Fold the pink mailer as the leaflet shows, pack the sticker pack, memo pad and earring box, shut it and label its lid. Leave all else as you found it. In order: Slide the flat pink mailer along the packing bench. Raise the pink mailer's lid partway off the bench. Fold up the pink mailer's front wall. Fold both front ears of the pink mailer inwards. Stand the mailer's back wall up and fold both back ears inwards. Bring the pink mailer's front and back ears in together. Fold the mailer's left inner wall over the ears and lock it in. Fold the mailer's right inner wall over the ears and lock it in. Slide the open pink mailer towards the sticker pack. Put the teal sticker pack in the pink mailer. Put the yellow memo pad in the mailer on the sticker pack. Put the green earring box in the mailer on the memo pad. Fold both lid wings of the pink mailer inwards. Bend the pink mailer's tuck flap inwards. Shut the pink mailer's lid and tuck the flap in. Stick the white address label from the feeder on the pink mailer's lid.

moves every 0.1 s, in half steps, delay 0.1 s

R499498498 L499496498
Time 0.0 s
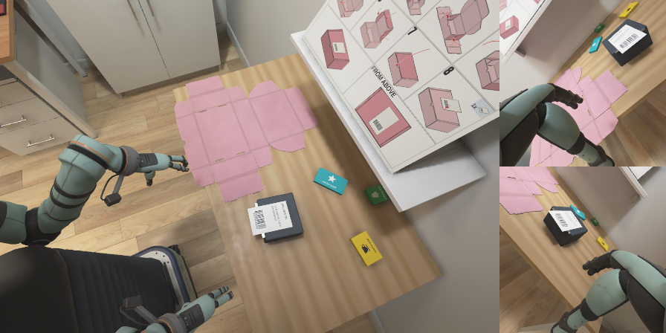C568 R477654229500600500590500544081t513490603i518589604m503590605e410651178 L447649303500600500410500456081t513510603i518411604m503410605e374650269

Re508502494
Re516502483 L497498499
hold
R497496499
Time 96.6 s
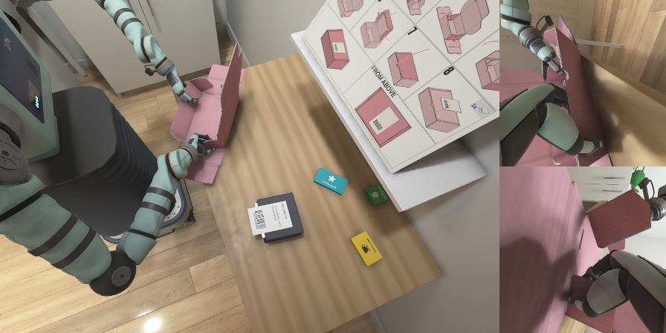C568 R468688345570567524467500594000t514528603i517538604m504537602e426645244 L447684396556580519468500595041t512488605i518434605m504435605e370622460

Li500502500
hold
L496490497
L494478496
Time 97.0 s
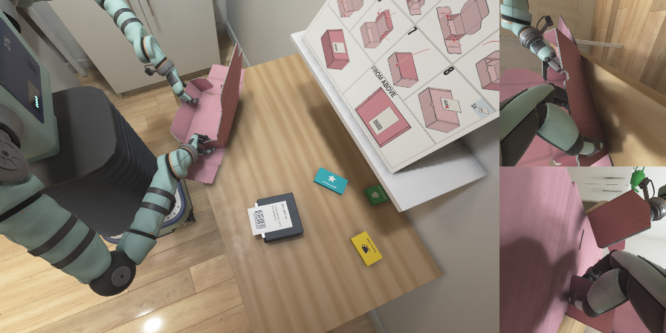C568 R468688345570567524467500594000t514527603i517538604m505537602e426645244 L447684396556580519468500595041t512487605i518434605m504434605e370622460

L490464498
L489450496
L496446495t500499500i500501500
L509454500t501492499i500505500m500503500
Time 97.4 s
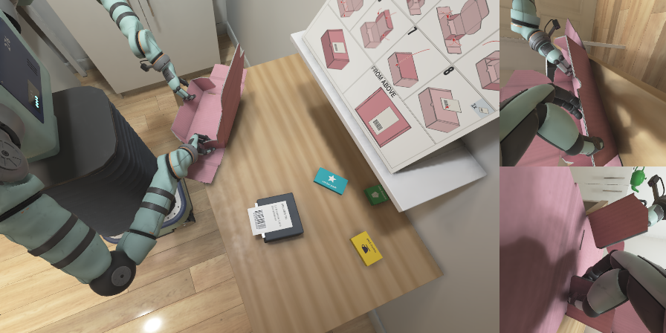C568 R468688345570567524467500594000t514527603i517538604m505537602e426645244 L446677396556580519468500595041t513487605i518434605m504434605e369618462

L525460506t501483497i499511499m500506499
L532466507t502474493i499517496m500510497
L527476505t499503500i500499500m500501500
L512488503t499511502
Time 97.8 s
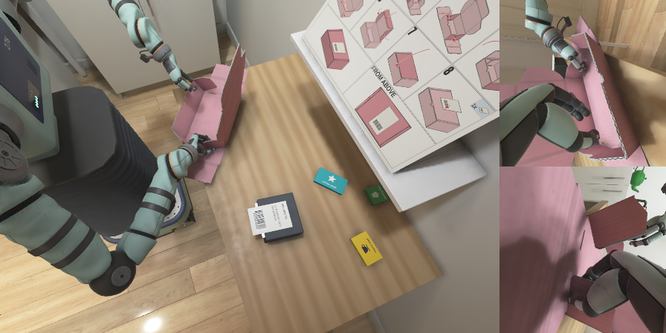C568 R468688345570567524467500594000t514527603i517538604m505537602e426645244 L450668396556580519468500595018t514473602i517444604m504440604e373611463

hold
hold
Lm500499500
Li500499500e495516498
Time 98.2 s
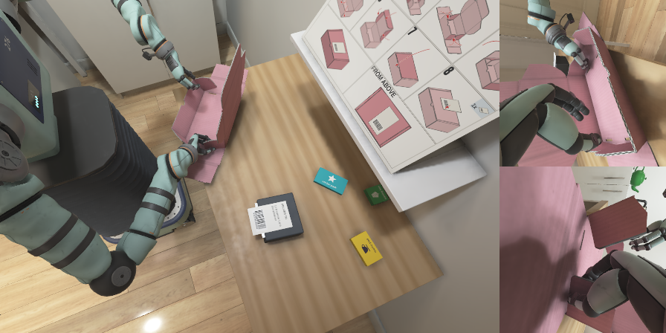C568 R468688345570567524467500594000t514527603i517538604m505537602e426645244 L452667397556580519468500595032t513483604i518438605m504438605e375610463

Rm500493495 L499498498e480546492
Le468572484
Le463582473
Le461588465
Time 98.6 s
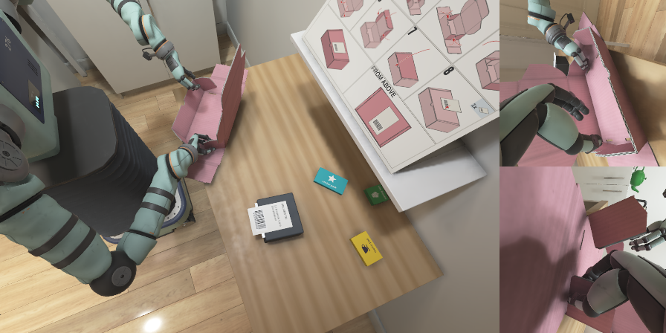C568 R468688345570567524467500594000t514527603i517538604m504536602e426645244 L452667397556581519468500595034t512484604i518437605m504437605e371619461

Le464590453
Le465594441
Le470594428
Le475590415
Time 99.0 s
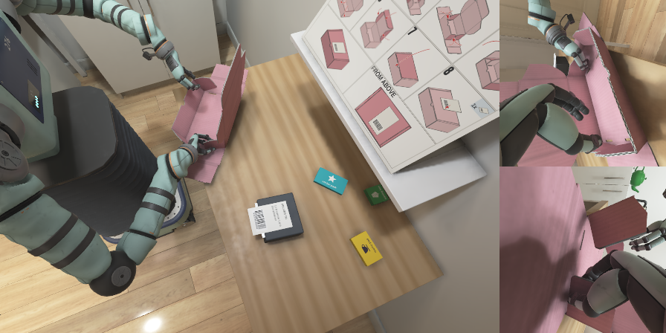C568 R468688345570567524467500594000t513527603i517538604m504536602e426645244 L452667397556581518468500595034t512484604i518437605m504437605e362638451

Le481584400
Le490556418
hold
hold
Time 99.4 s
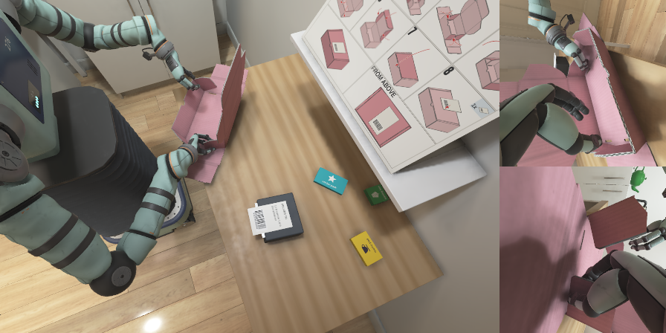C568 R468688345570567524467500594000t513527603i517538604m504536602e426645244 L452667397556581518468501595034t512484604i518437605m504437605e358655433

hold
hold
hold
L524492504505520506500
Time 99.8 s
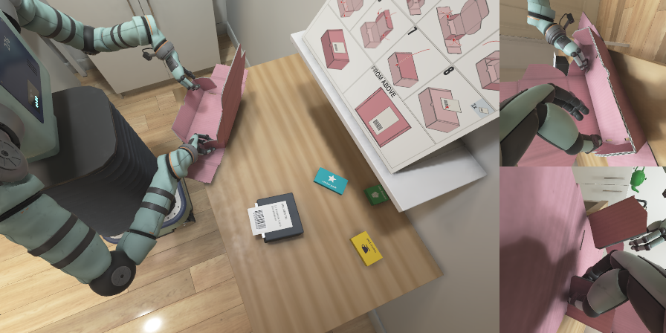C568 R468688345570567524467500594000t513527603i517538604m504536602e426645244 L452667397556580519468500595034t512484604i518437605m504437605e358656432

L552488511508540512500e587454538
L564490514507548514500e598446528
L563492512506548513500
L562496513503548512500
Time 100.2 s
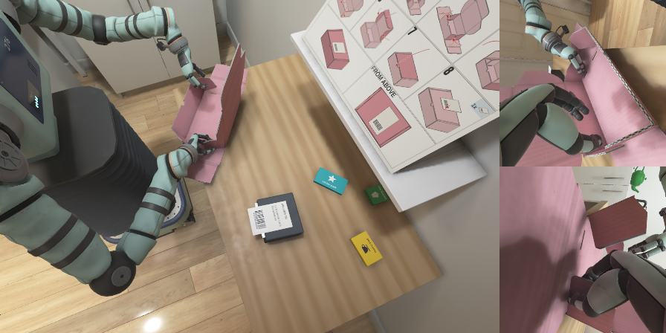C568 R468688345570567524467500594000t513527603i517538604m504536602e426645244 L462666398554584509492494600034t512484604i518437605m504437605e373647438

L562504513502550513500
L563510512501550511500
L559512512500546509500
L534508506501528506500
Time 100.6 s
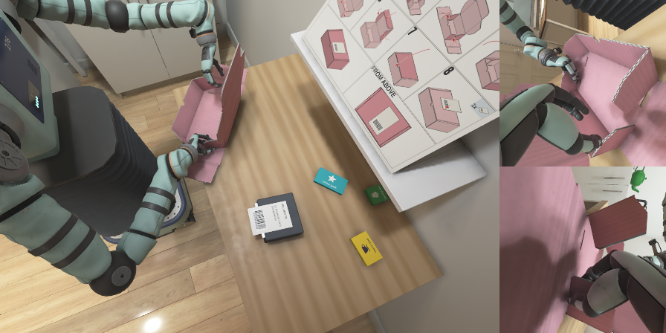C568 R468688345570567524467500594000t513527603i517538603m504536602e426645244 L476668401546588491531494595034t512484604i518437605m504437605e395634435

hold
hold
hold
hold
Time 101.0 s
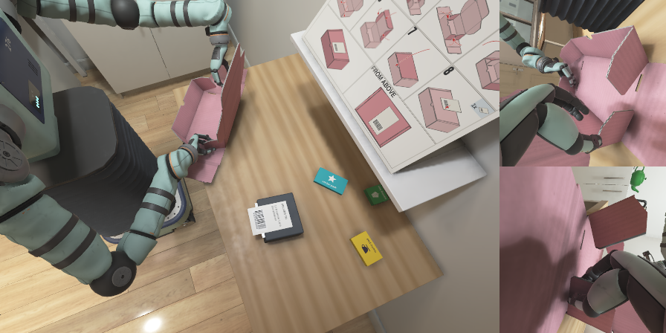C568 R469688345570567524467500594000t513527603i517538603m504536602e426645244 L480669401542590485543495590034t512484604i518437605m504437605e403629430

hold
hold
L499520503
L503542505497498499500t500497500i500502500m500502500
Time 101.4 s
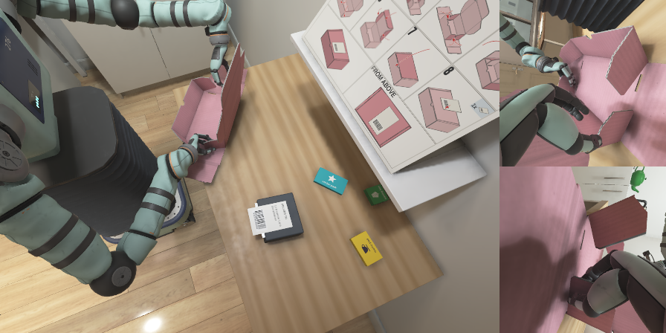C568 R469688345570567524467500594000t513527603i517538603m504536602e426645244 L480670401542590486543494590034t512484604i518437605m504437605e402629431

L502540504t500495500i500504500m500505500
L499528503i500504500
L498518501500500500500t500496500i500504500m500505500
L497510499t500497500i500504500m500505500
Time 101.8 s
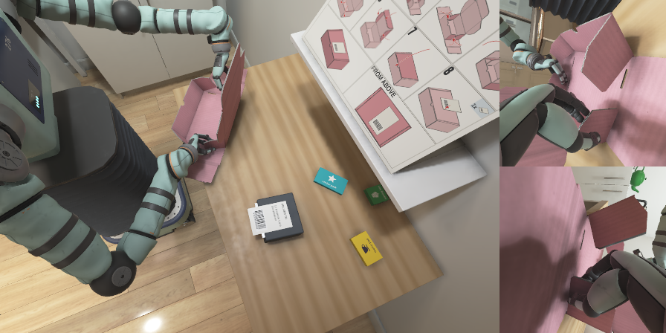C568 R469688345570567524467500594000t513527603i517538603m504536602e426645244 L481678402542589485542496591025t513479604i518441605m504442605e403630427

L498504501t500497500i500504500m500505500
Lt500497500i500504500m500505500
Lt500496500i500504500m500505500
Rt498513496i499490494m501495496 Li500504500m500505500
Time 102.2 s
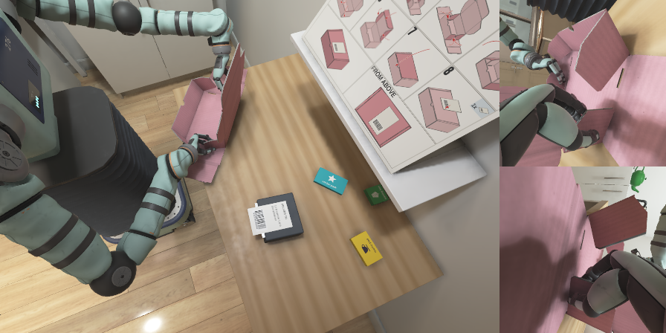C568 R469688345570567524467500594000t513527603i517538603m504536602e426645244 L481680402542589485542496591017t513476604i518446605m504448605e403631427

Rt499504499i500496498m500498499 Lt500496500i500504500m500505500
Rt500499500i500501500m500501500 Lt500496500i500505500m500505500
Rt500499500i499502500 Lt500496500i500505500m500505500
Rt500499500i500502500m500502500 L497496499t500496500i500505500m500505500
